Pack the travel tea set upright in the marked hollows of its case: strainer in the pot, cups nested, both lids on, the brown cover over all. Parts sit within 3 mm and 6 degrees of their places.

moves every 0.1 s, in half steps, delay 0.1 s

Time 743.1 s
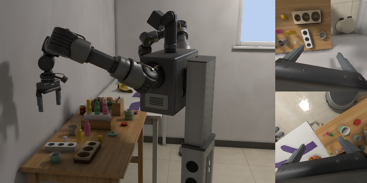C515 R513622788500600500454500411110e572534790 L396613610500600500454500411110e428530558

hold
R500494500 L500494500
R500480500e500482500 L500480500e500482500
R500462500e500464500 L500462500e500464500
R500448500e501450499 L500448500e500450500
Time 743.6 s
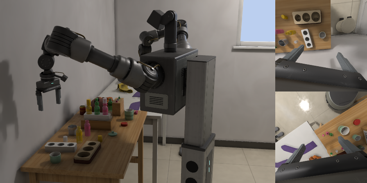C515 R513620788500600500454500411110e572533790 L396610610500600500454500411110e428529558

R501444499e501448499 L501444499e503448500
R501448499e501450499 L501448499e501450501
R500458500e499456501 L500458500e500456500
R500474500e497466503 L500474500e497468500
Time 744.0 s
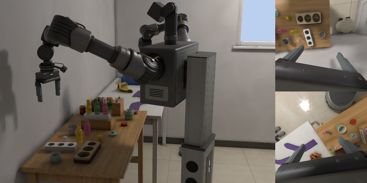C515 R514609788500600500454500411110e572523790 L396600609500600500454500411110e428519558

hold
hold
hold
hold
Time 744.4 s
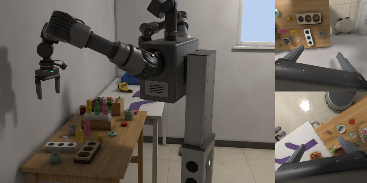C515 R513607788500600500454500411110e572519790 L396598609500600500454500411110e428516558

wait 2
L500500500
R503498500
R505498503
R511498506499500501500
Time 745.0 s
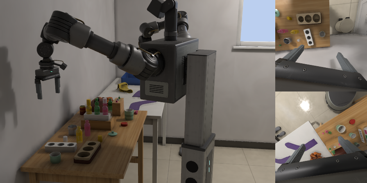C515 R514607788500600500454500411110e572519790 L396598610500600500454500411110e428516558

R514496506e521500500
R519496507500502503500e524498497
R522494507500502503500e529498496
R525496507497500503500e534502496
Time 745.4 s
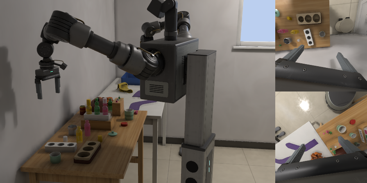C515 R517606789499600500454499411110e576519790 L396598610500600500454500411110e428515558

R525496507496500504500e537506496
R527496506496500504500e540508497
R529498506497500505500e543510497
R530502503495500507500e544514495
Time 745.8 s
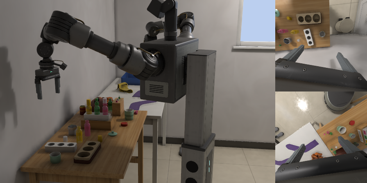C515 R522606791496600497454495411110e583520789 L396598610500600500454500411110e428516558

R530504500494498505500e548518497
R530506495493498507500e546526497
R527508492491496508500e547526496
R525512489490494509500e547530496
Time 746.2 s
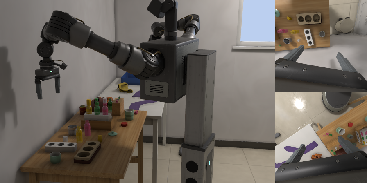C515 R528606790491599493455489411110e592524789 L396598610500600500454500411110e428515558

R521514484490492509500e544538498
R514516480488490511500e540542499
R509520474487488512500e538548501
R503522470488486513500e533548500
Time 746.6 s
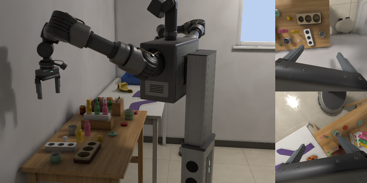C515 R531609787484597484462479410110e601531788 L396598610500600500454500411110e428515558

R495522464486484515500e527554503
R488520460486482515500e518556505
R484520455485478516500e511560506
R477518451488476516500e505558509
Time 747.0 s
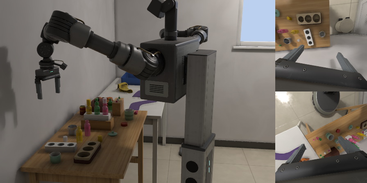C515 R530614780477594473475468409110e606541788 L396598610500600500454500411110e428515558

R469516447486472518500e488558511
R465514446489470518500e481556515
R463512447489468518500e475552514
R462508445492466518500e469548514
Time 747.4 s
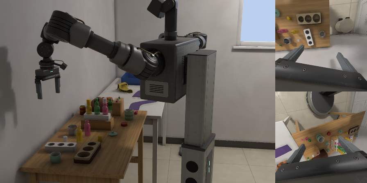C515 R524617770473588461497458409110e605553790 L396598610500600500454500411110e428515558

R462506445496464517500e461540516 Le500500500
R462502448499464517500e458530516
R462500454502462517500e452520519
R464502457505462514500e448516514
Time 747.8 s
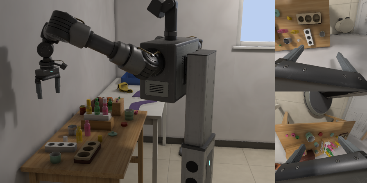C515 R517618760473584452524457413110e598561793 L396598610500600500454500411110e428515558

R468500461506462513500e445504517
R471498464508464512500e444496518
R473494470511464512500e447486513
R477494475512464511500e447480510
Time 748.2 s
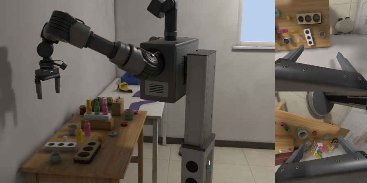C515 R510618752479584450549464420110e587562797 L396598610500600500454500411110e428515558

R481492479514462509500e446472511
R484492485517464507500e444466507
R488492492519466507500e450462504
R492490497519468507500e456454499
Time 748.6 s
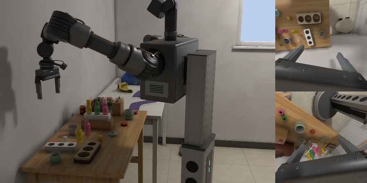C515 R507617749486588454569476432110e577557798 L396598610500600500454500411110e428516558

R494488503518470505500e465448499
R498486507520472504500e466444495
R501484513521474503500e471446494
R502484517520476501500e472444490
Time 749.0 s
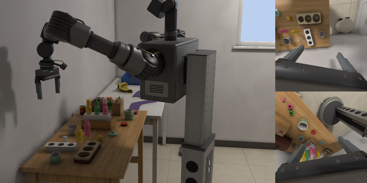C515 R506614750492593465584488447110e568545798 L396598610500600500454500411110e428515558

R503484521521478500500e478444490
R506484524521480500500e484442488
R509482525518482500500e489444485
R510482526518484500500e491446484
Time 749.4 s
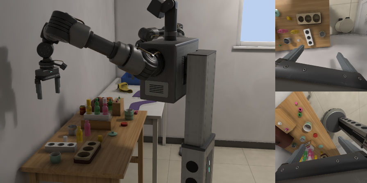C515 R506611754495597476590494457110e565537797 L396598610500600500454500411110e428515558

R510480526518486500500e495450486
R511480528517488498500e498454486
R511482528516490497500e499456484
R510482526514492498500e502460485
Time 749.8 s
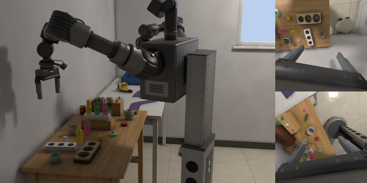C515 R508607759498599487593497465110e564527794 L396598610500600500454500411110e427515558

R510484523513494499500e505464485
R510484520511494498500e505468488
R510486518510496499500e504472486
R508488515509496498500e502476490
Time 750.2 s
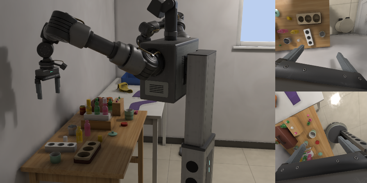C515 R510604763499600495595499469110e565520791 L396598609500600500454500411110e428515558

R506490513507496499500e503482492
R504492510e503488495
R503496506503500500500e504492496
R503498503
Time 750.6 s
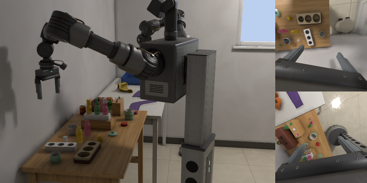C515 R511602766500600499596500471110e566516789 L396598609500600500454500411110e428515558

hold
hold
hold
R493516498500500500469
R485534495
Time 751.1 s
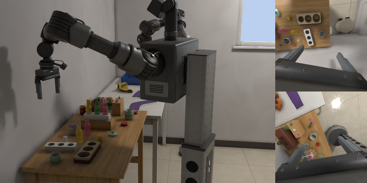C515 R512602766500600500595500470110e566516789 L396598610500600500454500411110e428515558

R472564490e447538515
R460588488e428554519
R454604485e418574519
R451608485e417572512
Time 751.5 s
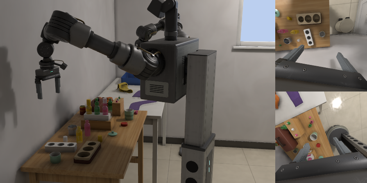C515 R507613764500600500595500470079e557522791 L396598609500600500454500411110e428515558

R453608483e419582508
R453608483e422586503
R453608483e429582499
R453608486e434584492
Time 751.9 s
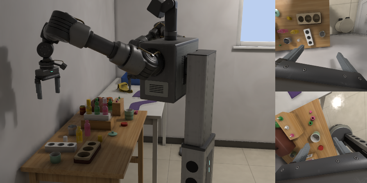C515 R498634761501600500595499470079e541537793 L396598610500600500454500411110e428515558

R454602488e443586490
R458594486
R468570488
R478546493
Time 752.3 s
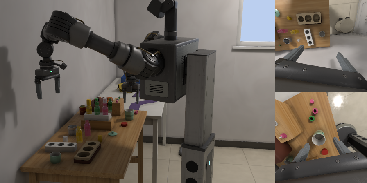C515 R489655758501600500595499470079e529553791 L396598610500600500454500411110e428515558

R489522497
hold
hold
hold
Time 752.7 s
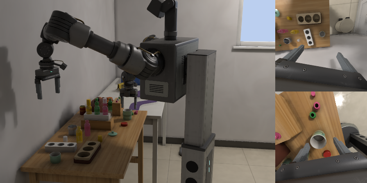C515 R486661757500600500595500470079e525558790 L396598609500600500454500411110e428515558

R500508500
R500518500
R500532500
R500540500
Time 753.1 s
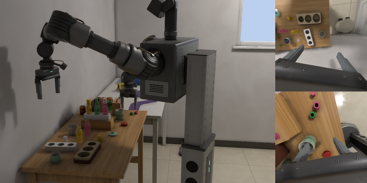C515 R486662757500600500596500470079e525559790 L396598609500600500454500411110e428515558

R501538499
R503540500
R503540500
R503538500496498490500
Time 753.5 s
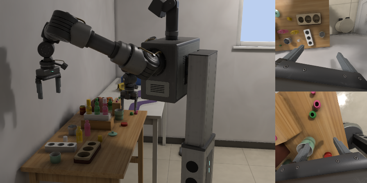C515 R486665757496600502595505470078e526561790 L397597609500600500454500411110e427515558

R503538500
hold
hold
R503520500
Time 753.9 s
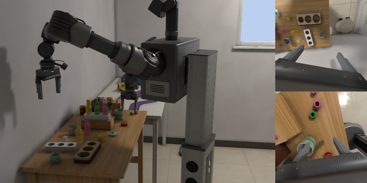C515 R486665757494600503595506470078e526562790 L397598609500600500454500411110e427515558

R499504501
R484496501492498485500
R466492501495498488500
R442498501
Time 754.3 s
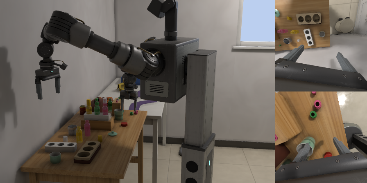C515 R485665758498600501595502470078e525561790 L396598609500600500454500411110e428515558

R425506500499500496500e438498464
R431510500
R448506501500500497500
R473502503
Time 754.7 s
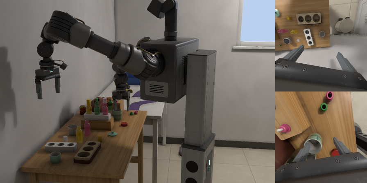C515 R472665758501600499596498471079e514561784 L396598609500600500454500411110e428516558

hold
hold
hold
hold
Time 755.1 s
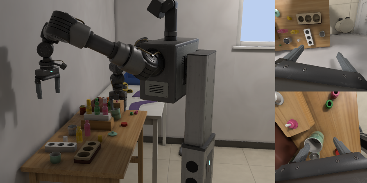C515 R469666758502600499596498471079e512561782 L396598610500600500454500411110e428515558

R499500499
R499494499
R499482501
R491474505
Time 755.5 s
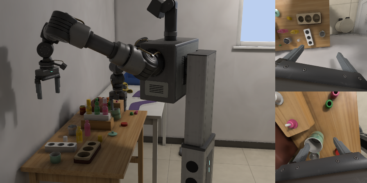C515 R469665758502600499596498471079e512561782 L396598610500600500454500411110e428515558

R478476509
R471484510499500501500
R470494511
R478500509
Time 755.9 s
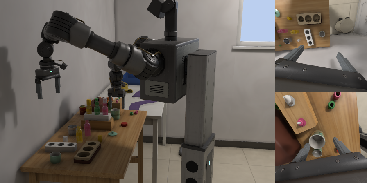C515 R465661759502600499596498471079e511558781 L396598609500600500454500411110e428515558

R488502505
R496500501501500501500
R501500499
R501500499
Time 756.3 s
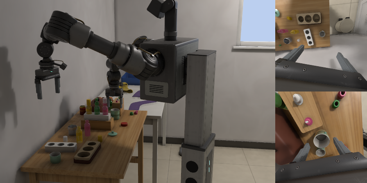C515 R462661761501600499596498471079e509559780 L396598610500600500454500411110e428515558

R500502500
R500508497
R503518495
R503532495
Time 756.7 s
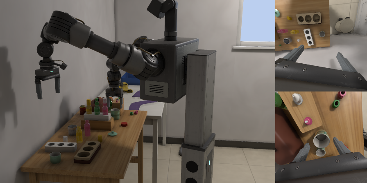C515 R462661760501600499596499471079e509559780 L396598609500600500454500411110e428515558

R503542497
R501538499
R501528501
R500514500
